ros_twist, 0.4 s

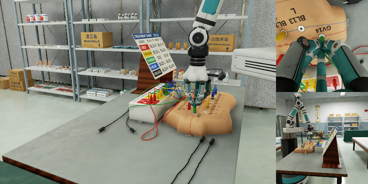R 276 274 112, 0 0 -100, 39 92 0, 4, tips 0 -12 147, 7 -2 146, 6 7 148, -7 6 148, -8 -3 146. Base. Camera -458 756 395, 91 -30 -27, -32 -95 -1

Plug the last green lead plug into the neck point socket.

twist: {linear: {x: -0.002, y: -0.004, z: -0.022}, angular: {x: 0.00, y: 0.00, z: 0.00}}
gripper: {position: 0.000}
thumb: {thumb_x: 0.000, thumb_y: 0.012, thumb_z: -0.007}
index: {index_x: -0.013, index_y: 0.004, index_z: -0.010}
middle: {middle_x: -0.009, middle_y: -0.011, middle_z: -0.010}
ring: {ring_x: 0.009, ring_y: -0.011, ring_z: -0.010}
little: {little_x: 0.014, little_y: 0.003, little_z: -0.009}
cmd_vel: {linear: {x: 0.000, y: 0.000}, angular: {z: 0.000}}
